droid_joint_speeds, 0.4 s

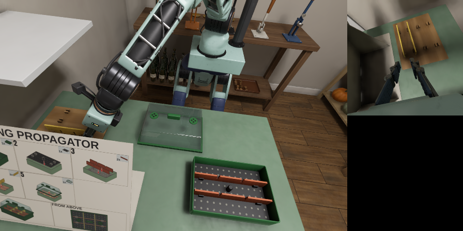R joints 15 51 -14 76 -27 42 84, 592 -386 109, 3 -53 -85, -100 -4 -1, 34. Torso joints 326. Base. Camera 858 -90 584, -65 -5 -76, -16 98 7

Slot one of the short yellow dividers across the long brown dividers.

[0.39, 0.28, 0.12, -0.57, 0.10, 0.12, -0.38, 0.75, 0.001, 0.000, 0.000, 0.000]
